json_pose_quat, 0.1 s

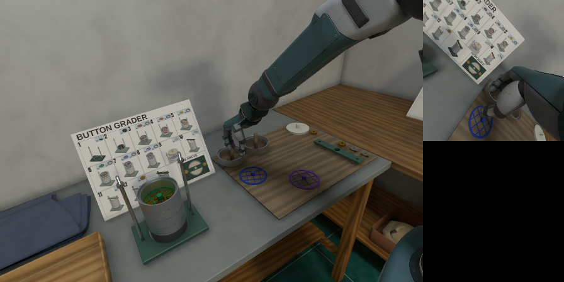R 596 -109 163, 0 0 -100, 97 -23 0, 37, tips 15 19 124, 21 71 126, 4 71 125. Base. Camera 177 376 586, 63 -58 -51, -72 -68 -11
{"arm": {"position": [0.596, -0.109, 0.163], "rotation": [0.001, -0.785, -0.619, -0.002], "gripper": 0.037, "thumb": [0.015, 0.019, 0.124], "index": [0.021, 0.071, 0.126], "middle": [0.004, 0.071, 0.125]}, "base": [0.000, 0.000, 0.000]}

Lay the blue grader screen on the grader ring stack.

{"arm": {"position": [0.588, -0.153, 0.128], "rotation": [-0.002, -0.807, -0.590, 0.000], "gripper": 0.032, "thumb": [0.015, 0.021, 0.124], "index": [0.021, 0.068, 0.125], "middle": [0.004, 0.069, 0.125]}}
